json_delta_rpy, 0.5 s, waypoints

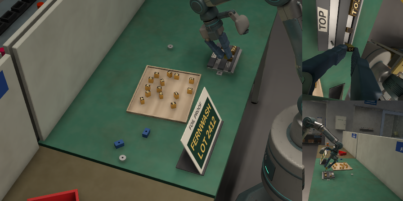R 301 -354 80, -44 20 -88, -81 34 48, 16. Base. Camera 547 1064 1225, 3 -71 -70, -100 -2 -3

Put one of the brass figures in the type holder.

{"arm": {"position": {"x": -15.6, "y": -19.6, "z": -12.5}, "rotation": {"roll": -0.4, "pitch": 0.1, "yaw": 3.3}, "grip": 0.11}}
